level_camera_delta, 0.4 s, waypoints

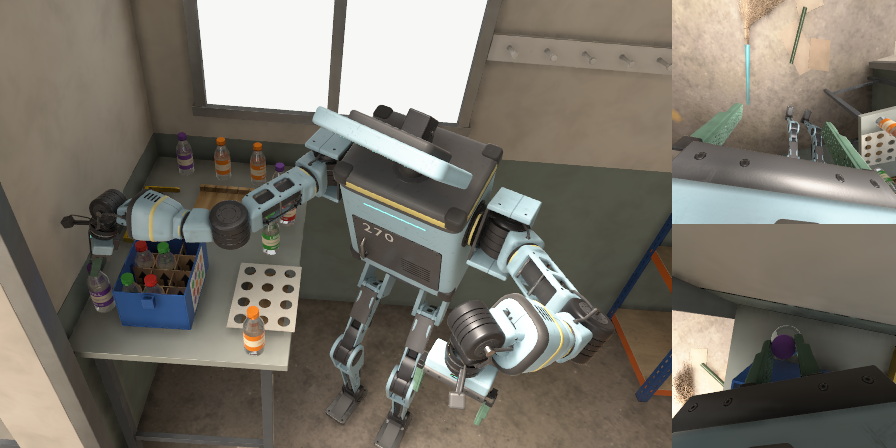R -577 1095 1008, -34 93 -14, -38 1 93, 30. L 266 879 523, 0 100 0, -85 0 52, 110. Base. Camera 1255, 5 66 75, 100 -7 0

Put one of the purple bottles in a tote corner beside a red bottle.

R511347498500500501492 L500500500 B500500500
